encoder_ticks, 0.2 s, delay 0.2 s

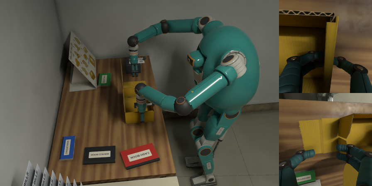R joints 64 54 -53 89 83 -83 -47, 503 -199 114, 0 21 -98, -2 98 21, 48, tips 0 -33 130, 12 32 130, -12 32 130. L joints 66 41 -67 85 70 -81 -34, 486 143 22, 1 -1 -100, -1 100 -1, 4, tips 0 13 129, 12 -8 130, -12 -8 130. Torso joints 482. Base. Camera 567 1420 1238, -5 -78 -62, -100 8 -3
2776,2659,1449,3059,2998,1104,1509,48,0,-33,130,12,32,130,-12,32,130,2800,2514,1290,3015,2844,1130,1663,4,0,13,129,12,-8,130,-12,-8,130,482,0,0,2048

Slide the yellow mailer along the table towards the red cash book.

2766,2672,1453,3067,3000,1106,1503,49,0,-34,130,12,32,130,-12,33,131,2780,2567,1302,3013,2858,1143,1609,0,0,-5,116,12,9,118,-12,9,120,482,0,0,2048
